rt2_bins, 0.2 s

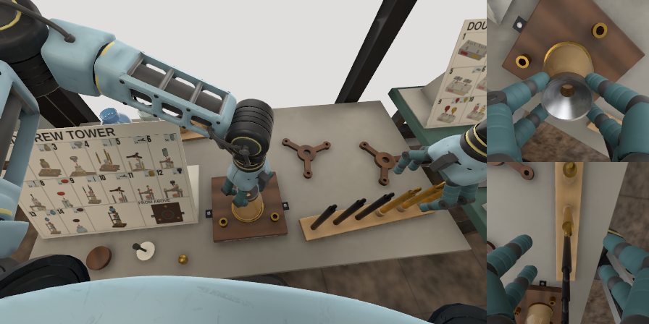R 354 -337 207, 0 0 -100, -94 -35 0, 69, tips 19 -43 131, 19 43 131, -19 43 131, -19 -43 131. L 335 20 142, 0 0 -100, 77 -64 0, 34, tips 18 25 131, 19 -26 131, -19 -27 131, -19 26 131. Base. Camera 121 6 616, 52 6 -85, 11 -99 0

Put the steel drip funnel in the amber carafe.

0 128 128 128 128 128 128 96 128 128 128 128 128 128 128 128 128 128 128 128 128 128 125 128 128 128 211 128 128 128 128 128 128 128 128 128 128 128 128 128 128 128
